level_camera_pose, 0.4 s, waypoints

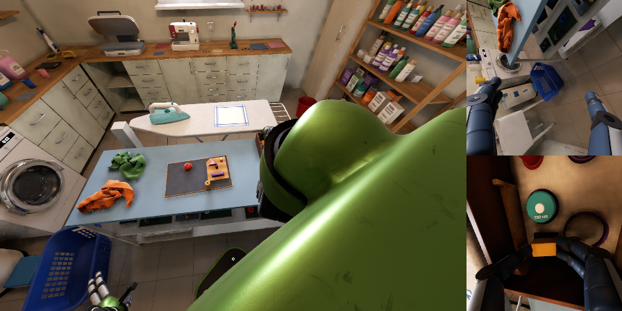R 217 808 746, -3 97 25, 10 25 -96, 34, tips 0 -26 145, 12 25 146, -12 25 146. L -419 713 -37, -59 69 42, 56 72 -41, 126, tips 0 75 145, 12 -74 147, -12 -74 147. Base. Head -48 52. Camera 855, 0 79 61, 100 0 0
R554702436497597525510525404034t500500500i500500500m500500500 L395678241441569542556572459126t500500500i500500500m500500500 B500500500 E500500

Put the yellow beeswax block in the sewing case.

R554704436497597525510525404020t500506499i500496499m500496499
